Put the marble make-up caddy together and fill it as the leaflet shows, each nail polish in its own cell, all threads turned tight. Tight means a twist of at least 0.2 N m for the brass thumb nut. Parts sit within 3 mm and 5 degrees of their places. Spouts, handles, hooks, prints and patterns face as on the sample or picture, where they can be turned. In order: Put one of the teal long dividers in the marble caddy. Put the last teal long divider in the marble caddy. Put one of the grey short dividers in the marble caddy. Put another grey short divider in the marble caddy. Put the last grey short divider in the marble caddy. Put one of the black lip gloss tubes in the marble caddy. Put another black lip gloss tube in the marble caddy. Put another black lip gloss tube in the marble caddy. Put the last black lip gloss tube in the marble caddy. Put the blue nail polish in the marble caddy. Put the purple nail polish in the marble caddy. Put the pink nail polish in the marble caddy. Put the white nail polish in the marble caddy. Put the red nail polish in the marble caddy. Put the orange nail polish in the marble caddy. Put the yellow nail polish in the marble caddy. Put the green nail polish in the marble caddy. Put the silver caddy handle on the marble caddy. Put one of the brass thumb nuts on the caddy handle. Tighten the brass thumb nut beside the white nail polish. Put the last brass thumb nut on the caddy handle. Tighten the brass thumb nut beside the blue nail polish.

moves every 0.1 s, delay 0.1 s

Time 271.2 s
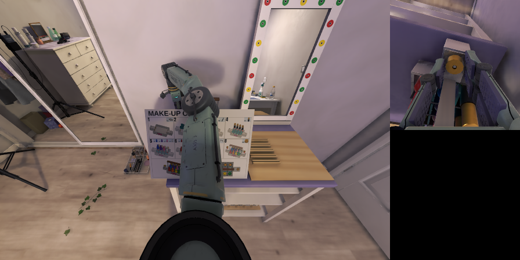C544 R475619417511599499467505594029e504556335

R501500500494443501500
R500499500494443501500
R499500500494444500500
R500501500493443500500e499502500
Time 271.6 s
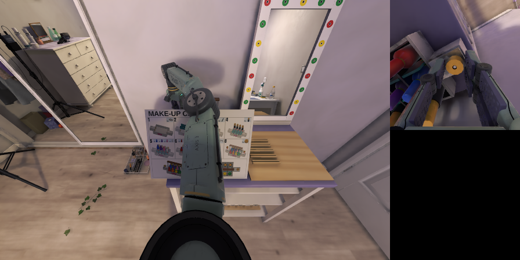C544 R475619417511599499410510541029e506558336

R501501500493443500500
R500500500493443501500
R500500500493443501500e500502500
R500500500494443501500
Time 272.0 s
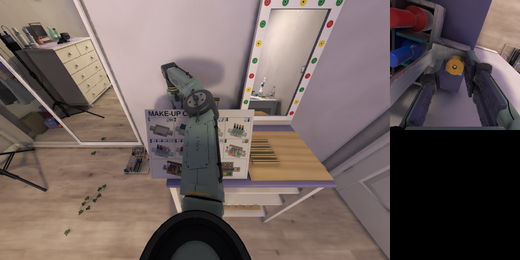C544 R475619417511599499407510464029e506559336

R500499500494443501500
R500500500494443500500
R500500500494444500500e500499500
R499500500493443500500
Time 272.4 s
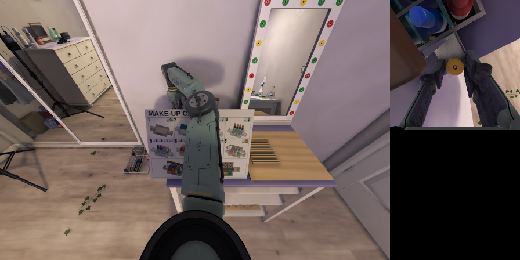C544 R475619417511599499461504408029e506560336

R500500500494445500500
R500501500494452501500
R501500500496463501500
R499500500497478500500
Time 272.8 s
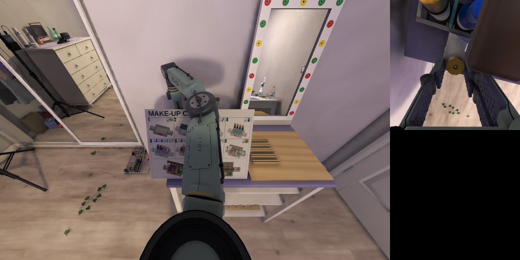C544 R475619417512599499534495406029e507561336

hold
R500500500500499500500
hold
hold
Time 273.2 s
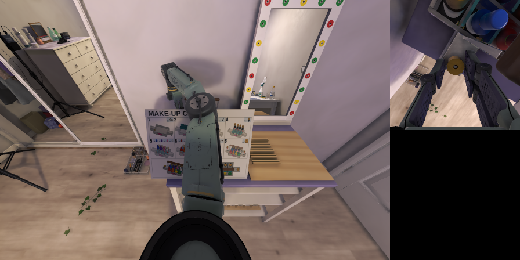C544 R475619417512599499552493415029e506561336

R499500500e498495499
Re497491498
Re495489498
Re495489498
